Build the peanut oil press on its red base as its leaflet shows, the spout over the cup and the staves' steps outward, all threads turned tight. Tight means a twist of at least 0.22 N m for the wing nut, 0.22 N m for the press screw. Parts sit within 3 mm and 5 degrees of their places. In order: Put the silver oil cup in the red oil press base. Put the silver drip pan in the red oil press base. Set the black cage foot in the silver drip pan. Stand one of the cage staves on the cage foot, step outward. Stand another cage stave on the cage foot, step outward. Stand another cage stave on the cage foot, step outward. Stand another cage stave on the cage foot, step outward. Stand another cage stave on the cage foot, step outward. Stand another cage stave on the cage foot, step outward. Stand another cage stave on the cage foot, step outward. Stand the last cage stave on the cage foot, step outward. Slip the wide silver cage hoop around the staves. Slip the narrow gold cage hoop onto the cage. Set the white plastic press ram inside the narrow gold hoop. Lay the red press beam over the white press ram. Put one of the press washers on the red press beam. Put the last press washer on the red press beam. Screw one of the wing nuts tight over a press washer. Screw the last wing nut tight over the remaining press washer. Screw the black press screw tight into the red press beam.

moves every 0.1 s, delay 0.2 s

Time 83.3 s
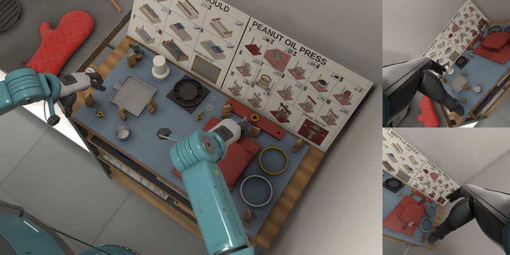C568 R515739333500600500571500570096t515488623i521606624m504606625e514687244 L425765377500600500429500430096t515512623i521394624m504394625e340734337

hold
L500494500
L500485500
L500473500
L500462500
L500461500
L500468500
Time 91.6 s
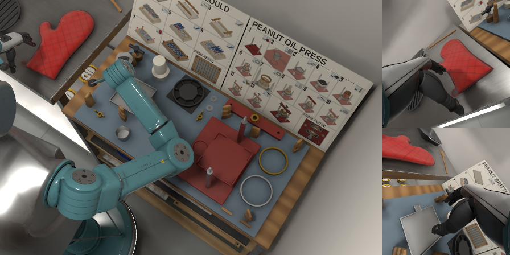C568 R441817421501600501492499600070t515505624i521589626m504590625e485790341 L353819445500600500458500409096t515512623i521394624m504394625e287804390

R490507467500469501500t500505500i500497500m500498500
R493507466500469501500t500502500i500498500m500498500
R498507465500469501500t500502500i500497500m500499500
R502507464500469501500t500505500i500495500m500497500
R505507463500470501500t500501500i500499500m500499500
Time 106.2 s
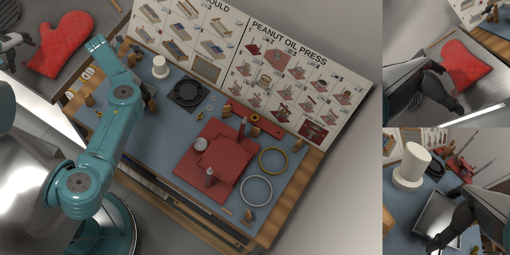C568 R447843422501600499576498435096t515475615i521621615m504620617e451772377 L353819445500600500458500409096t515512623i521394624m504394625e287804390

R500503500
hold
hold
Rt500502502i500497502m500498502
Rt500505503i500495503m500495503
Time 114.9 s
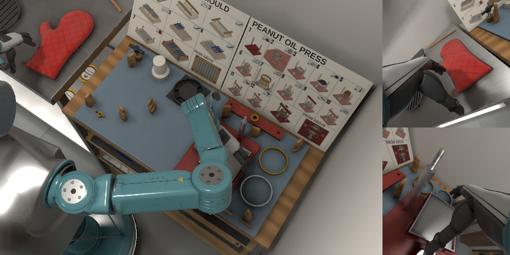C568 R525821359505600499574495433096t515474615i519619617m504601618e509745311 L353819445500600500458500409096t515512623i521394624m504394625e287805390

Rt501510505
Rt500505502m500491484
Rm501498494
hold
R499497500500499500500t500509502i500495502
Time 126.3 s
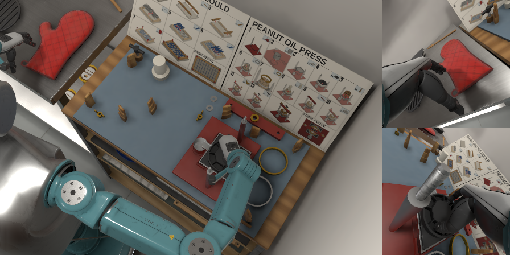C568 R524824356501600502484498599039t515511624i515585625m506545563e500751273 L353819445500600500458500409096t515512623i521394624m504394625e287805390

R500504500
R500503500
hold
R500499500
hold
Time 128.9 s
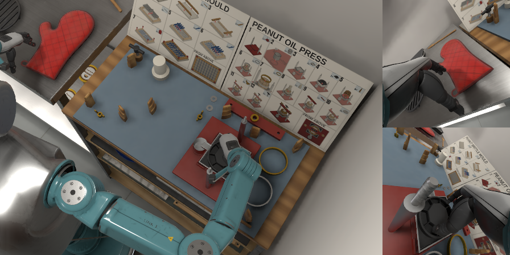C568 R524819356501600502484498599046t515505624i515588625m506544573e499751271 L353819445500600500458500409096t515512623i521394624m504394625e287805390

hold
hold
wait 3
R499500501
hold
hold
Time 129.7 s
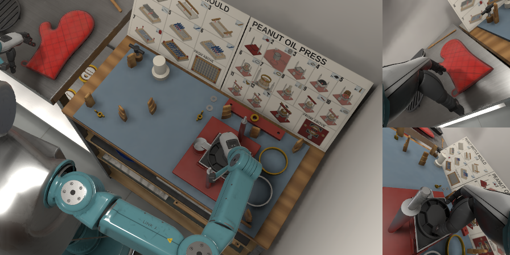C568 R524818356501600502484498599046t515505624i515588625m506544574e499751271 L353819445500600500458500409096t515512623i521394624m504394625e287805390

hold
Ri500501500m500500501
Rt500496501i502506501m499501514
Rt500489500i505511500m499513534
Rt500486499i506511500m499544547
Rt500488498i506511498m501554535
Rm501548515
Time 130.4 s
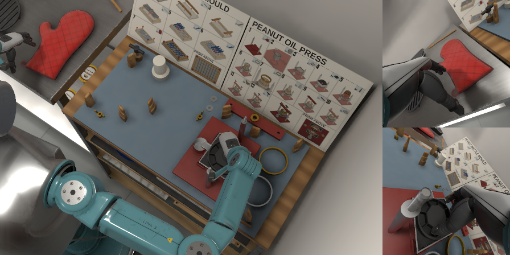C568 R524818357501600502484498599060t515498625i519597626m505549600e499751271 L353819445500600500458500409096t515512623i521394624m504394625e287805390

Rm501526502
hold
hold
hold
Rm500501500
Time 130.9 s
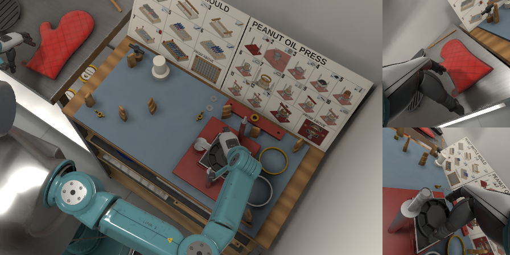C568 R524818357501600502484498599096t515488623i523603625m506606625e499751271 L353819445500600500458500409096t515512623i521394624m504394625e287805390

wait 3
R503500494500505500500t500507501i501498500m500497500
R505500487500512500500t500513501i501493500m500492500
R507499480500518500500t500515501i501490500m500488500
R509499476500523500500t500513500m500488500
R510500473500526500500t500513500i500491499m500488500e481503476
R510500472500527500500t500514500i500489500m500488500
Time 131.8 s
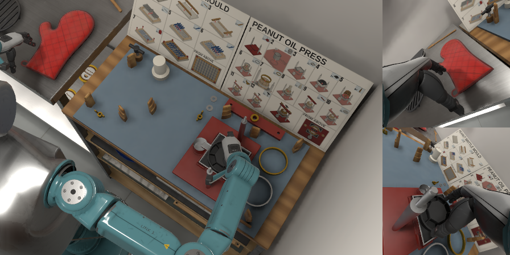C568 R527818349501600502508498600075t515504624i524593626m506595625e494752263 L353819445500600500458500409096t515512623i521394624m504394625e287805390

R511499472500527500500t500515500i500488500m500488500
R511499472500527500500t500512500i500488500m500488500
R510500472500527500500t500509500i500488500m500488500e482503482
R510500472501527500500t500508500i500488500m500488500e482506484
R511500471501527500500t500507500i500489500m500488500e483507486
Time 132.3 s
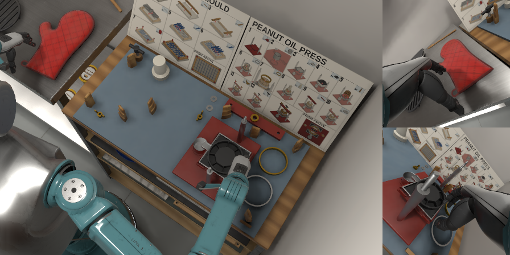C568 R532817335502600501550498586041t515522624i524577626m506578626e484752252 L353819445500600500458500409096t515512623i521394624m504394625e287805390

R511500471500527500500t501502499i500498499m500498499e486508489
R510499473500527500500t501500500i500498500m500498500e488508491
R510500474500526500500t500499500i500499500m500499500e489509493 Le500501500
R509500476500524500500t500504500i499496500m500496500e491509495
R508502479500520500500t500501500i500498500m500498500
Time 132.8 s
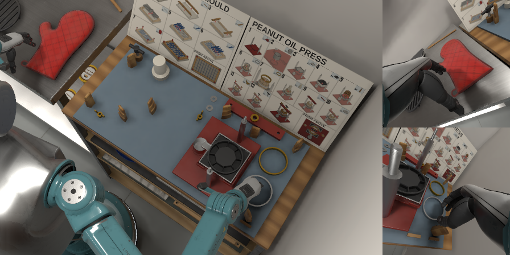C568 R537817320502600501585497552025t515527624i524567625m506568625e476756246 L353819445500600500458500409096t515512623i521394624m504394625e287805390

R505504485500514500500t500502500i500499500
R503507491499509500500t500505499i500497499m500497499
R502507496t500501500i500499500m500499500
R501505499500501500500t500504499i500497499m500497499
Rt500498501i500501501m501501501
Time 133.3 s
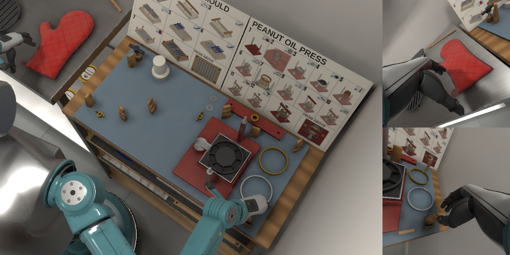C568 R540819312502600500596498526017t515532624i524563625m506563625e475758246 L353819445500600500458500409096t515512623i521394624m504394625e287805390

hold
hold
hold
hold
R499509500
R499518500
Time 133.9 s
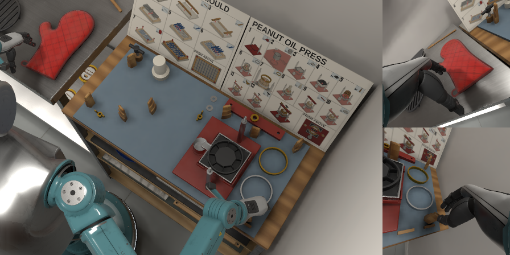C568 R541820312502600500597498526019t515530625i524564626m507564626e475759246 L353819445500600500458500409096t515512623i521394624m504394625e287805390

R500517500
R500510500
R500504500
hold
hold
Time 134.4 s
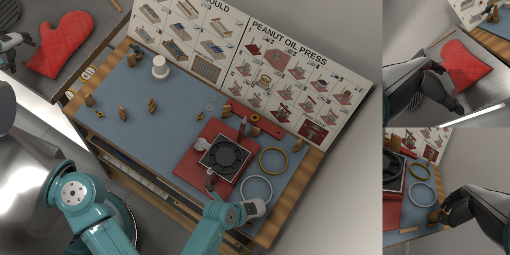C568 R540826312502600500597498526019t515530625i524564626m507564626e476760246 L353819445500600500458500409096t515512623i521394624m504394625e287805390

Rt500504500i500496500m500496500
Rt500506500i500494500m500494500
Rt500506500i500493500m500494500
Rt500506499i500493499m500494499
Rt500505499i500493499m500494499
Rt500501500i500498500m500496500
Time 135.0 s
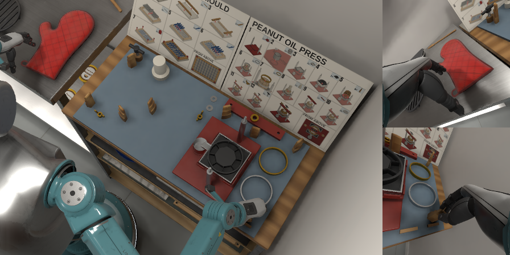C568 R540826312502600500597498526006t515536625i524557626m507558626e476760246 L353819445500600500458500409096t515512623i521394624m504394625e287805390

Rt500505499i499498499m499498499
Rt501509497i499497498m499497498
Rt501513496i499495498m499496497
R500497500
R500492500i498494498m500495497
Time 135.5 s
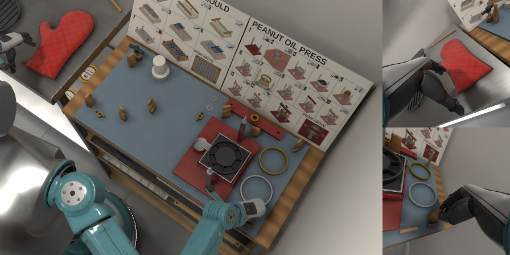C568 R540826312502600500597498526004t515537624i524556625m506556625e476760246 L353819445500600500458500409096t515512623i521394624m504394625e287805390

R499485503e498501499
R499479507500501499500m500495498e501500501
R498477519500502499500e510499507
R497477532500502500500
R496476542500502500500
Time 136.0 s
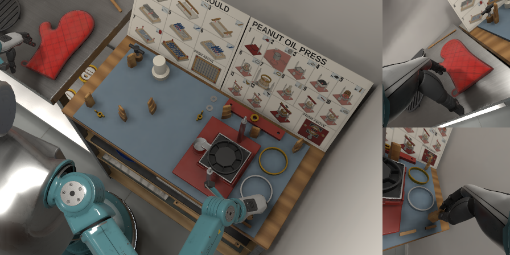C568 R540818316503600500597497525004t515537624i523556626m507556625e477759247 L353819445500600500458500409096t515512623i521394624m504394625e287805390

R495476546500503500500
R495474547500503500500
R495474547500503500500
R495475547500503500500
R495477545500503500500
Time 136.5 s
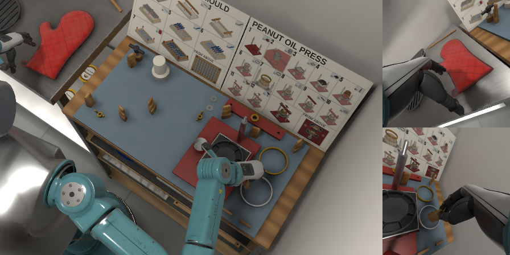C568 R537805339503600500598497520004t515537624i523556626m507556625e493754262 L353819445500600500458500409096t515512623i521394624m504394625e287805390

R496484538500502500500
R497494530
R498507519500501500500
R499517510
R500516504
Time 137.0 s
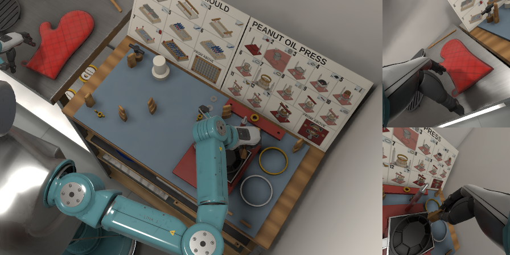C568 R535800357503600500599497516004t515537624i523556626m507556625e504748280 L353819445500600500458500409096t515512623i521394624m504394625e287805390

R500509501
hold
R500501500
hold
hold
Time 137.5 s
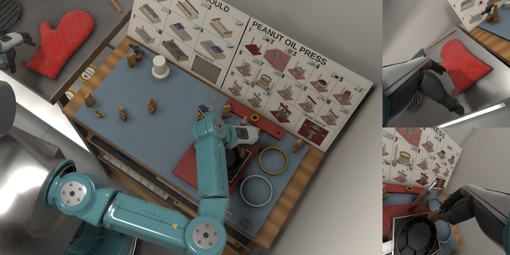C568 R535804359503600500599497516004t515537624i523556626m507556625e504748281 L353819445500600500458500409096t515512623i521394624m504394625e287805390

hold
R499500500
R498501499
R497502499501500501500
R496502499
R496502500
R497501500501500500500
R497502500
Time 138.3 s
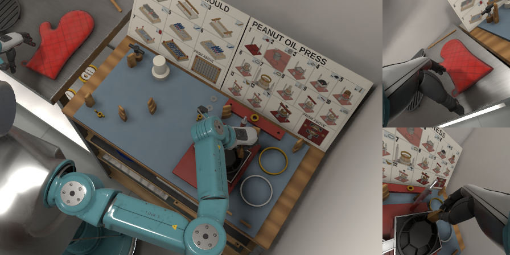C568 R534805358502600501599497516004t515537624i523556626m507556625e504748280 L353819445500600500458500409096t515512623i521394624m504394625e287805390

R499502499
R500503500
R500503500
R500504500
R500505500
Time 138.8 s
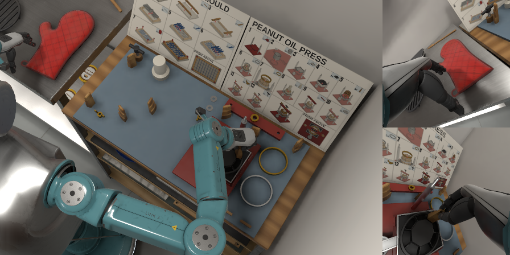C568 R533806358502600502599497516004t515537624i523556626m507556625e504748280 L353819445500600500458500409096t515512623i521394624m504394625e287805390

R500505500
R500505500
R500505500
R500505500
R500504500
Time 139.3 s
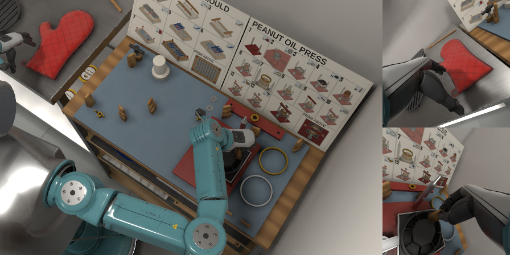C568 R533809358502600502599497516004t515537624i523556626m507556625e504748280 L353819445500600500458500409096t515512623i521394624m504394625e287805390

hold
hold
Rt500508498i500495499m499496499
R500500500t500503499i500498499m500499499
R500499500t500499500i500501500m500501500
R500499500t500499500i499502500m500502500
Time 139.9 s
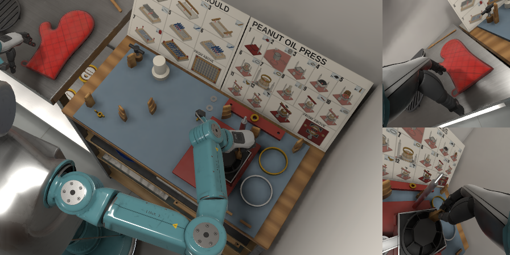C568 R533810358502600502599497516004t515537625i524555626m506556626e504748281 L353819445500600500458500409096t515512623i521394624m504394625e287805390

R500497500t500498500i499502500m500502500
R500493500t500498500i500503500m500502500
R501485500500501500500t500495500i500506500m500505500
R504478501500502500500t500493500i500508500m500508500
R511480503501506500500
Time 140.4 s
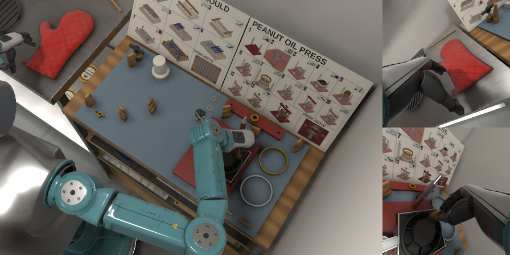C568 R533808358502600502599497516010t515534625i523559626m507559625e504748280 L353819445500600500458500409096t515512623i521394624m504394625e287805390

R520488504503510501500
R532501507505516501500
R543512509506522500500i501501500
R549519510506526499500e510493536
R551520510507527498500e509494542
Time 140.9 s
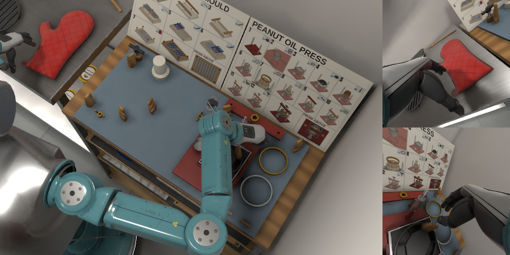C568 R544802361502600507600498497024t515527625i523566626m507566625e506746288 L353819445500600500458500409096t515512623i521394624m504394625e287805390

R552519510507527496500e507496548
R551519510506527496500
R547518510506525496500
R542517510505523496500
R533515508504518496500
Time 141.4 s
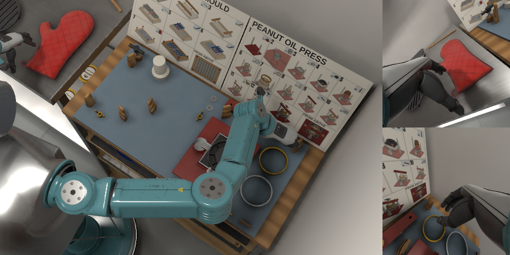C568 R571812366511598515587498450024t515527625i524567626m507566625e509746313 L353819445500600500458500409096t515512623i521394624m504394625e287805390

R523515506503512496500
R513513502501507497500
R505509500
R501504500
R500502500
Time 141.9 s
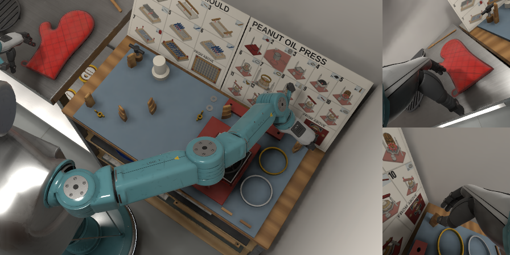C568 R584820369519597517572498430024t515527625i524567626m507566625e505754331 L353819445500600500458500409096t515512623i521394624m504394625e287805390

hold
hold
R500509500500499500500
R499517501500498500500
R499516501
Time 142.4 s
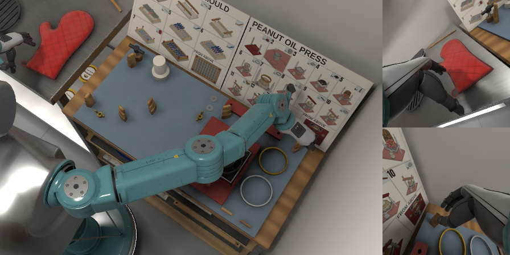C568 R584821369520597517572497430024t515527625i524567626m507566625e505755331 L353819445500600500458500409096t515512623i521394624m504394625e287805390

R500510500
hold
R500502500
hold
hold
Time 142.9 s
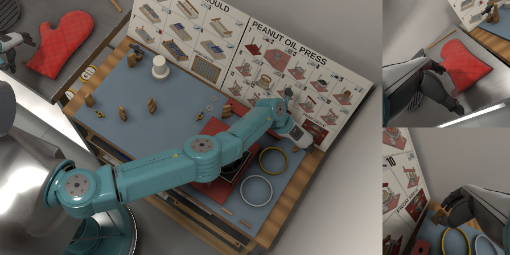C568 R584827369519597517573497432024t515527625i524567626m507566625e504758332 L353819445500600500458500409096t515512623i521394624m504394625e287805390

hold
Rt500506500i500494500m500495500
hold
Rt500506500i500493500m500494500
Rt500506500i500493500m500494500
Rt500505500i500494500m500494500
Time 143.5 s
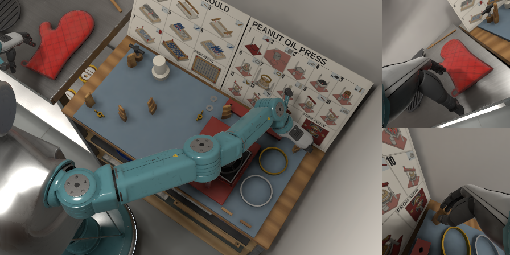C568 R584827369519597517573497432012t515533625i524560626m507561626e504758332 L353819445500600500458500409096t515512623i521394624m504394625e287805390

Rt500506500i499493500m500494500
Rt500502499i499497499m500494499
Rt501505499i499497499m500498499
Rt501509497i499496498m499498498
Rt501514496i499494498m499497498
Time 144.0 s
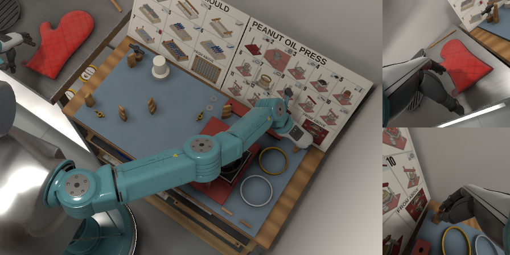C568 R584827369519597517573497432005t515535625i524555626m507555626e504758332 L353819445500600500458500409096t515512623i521394624m504394625e287805390

R500498500m499495498
R500494500
R498490499500498500500t502511496m500495497
R494487496500494500500
R488484492500488500500
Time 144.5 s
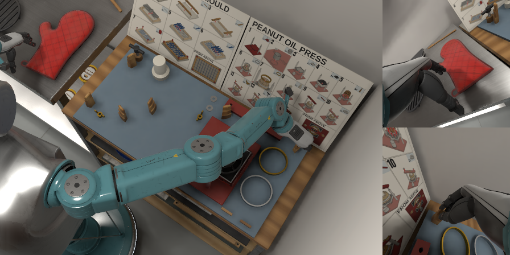C568 R584825369519597517574497432003t515537625i524555626m506556626e505756330 L353819445500600500458500409096t515512623i521394624m504394625e287805390

R481481487500481500500e511477443
R475478485500476500500e506478436
R470474483500472501500e499489430
R468472483501469501500
R468470485501468500500
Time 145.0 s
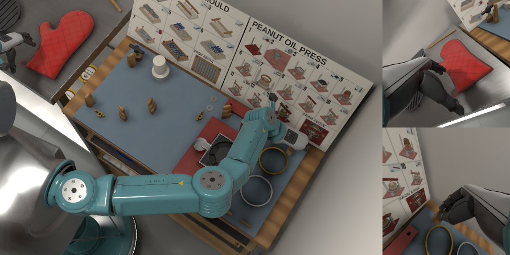C568 R573814363512597522593497462004t515537624i524555626m507556625e509746301 L353819445500600500458500409096t515512623i521394624m504394625e287805390

R467470489500468500500
R466469494500467501500
R466470498500467501500
R467470503500467500500e487509476
R467470507500468500500e492508486
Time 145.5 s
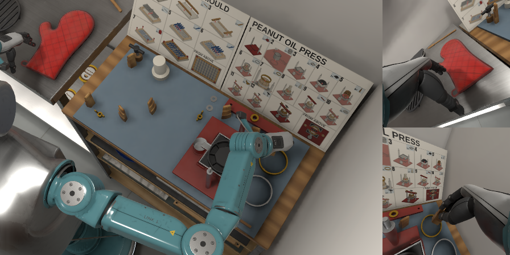C568 R554798358498597526598497520004t515537624i524555626m507556625e501749274 L353819445500600500458500409096t515512623i521394624m504394625e287805390

R466471511500468501500e496504493
R467475513500468501500e500500500
R471487513500472501500
R476503511500477501500
R482523508500483500500
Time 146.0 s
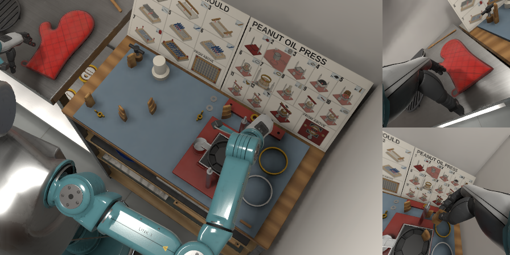C568 R535786364484597520570497571004t515537624i524555626m507556625e499751270 L353819445500600500458500409096t515512623i521394624m504394625e287805390

R488537506500488500500
R494540503500493501500
R498535501
R500523500
R500511500
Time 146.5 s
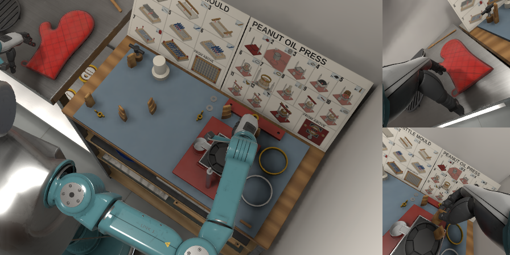C568 R531802366480597517558498582004t515537624i524555626m507556625e499751271 L353819445500600500458500409096t515512623i521394624m504394625e287805390

hold
R500501500
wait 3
R500500499
R499501498501501500500
R498502497501502500500
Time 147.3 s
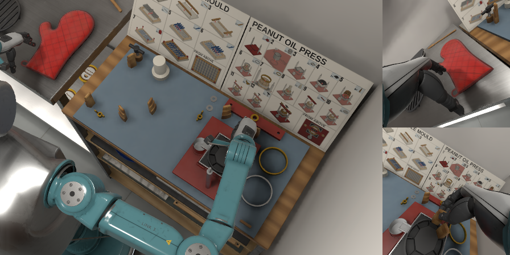C568 R531805366481597517558497581004t515537624i524555626m507556625e499751271 L353819445500600500458500409096t515512623i521394624m504394625e287805390

R498502496
R499501497501501501500
R499501497501502501500
R499502497
R499502499
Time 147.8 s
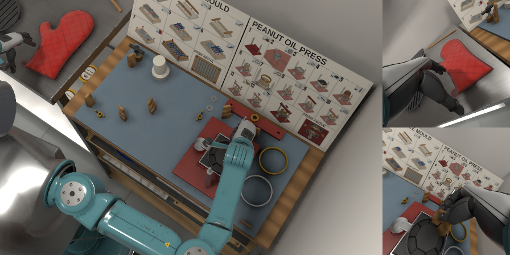C568 R530805364480596519561497580004t515537624i524555626m507556625e498752269 L353819445500600500458500409096t515512623i521394624m504394625e287805390

R500503500i498493497m499496498e499505500
R500504500e500505501
R500504500e500501500
R500504500
R500505500
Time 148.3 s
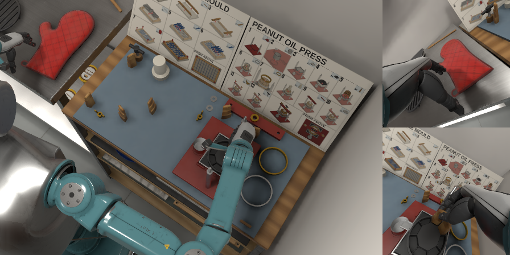C568 R530807364480596519561497579003t515537624i524555626m506556625e498753268 L353819445500600500458500409096t515512623i521394624m504394625e287805390

R500505500
R500505500
R500505500
R500504500
hold
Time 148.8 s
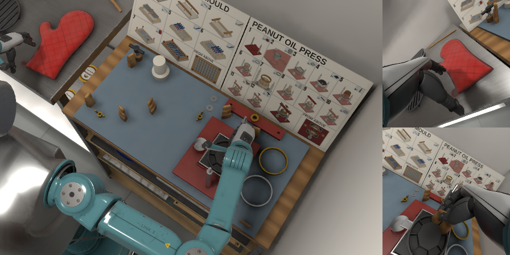C568 R530809364480596519561496579003t515537624i524555626m506556625e498753269 L353819445500600500458500409096t515512623i521394624m504394625e287805390

hold
Rt501508498i499495499m500497499
R500500500t500502500i500499500m500499500
R500499500t500499500i500501500m500501500
R500499500t500499500m500501500
R500497500t500498499i500502499m500502499
R500493500t500498500i500503500m500503500
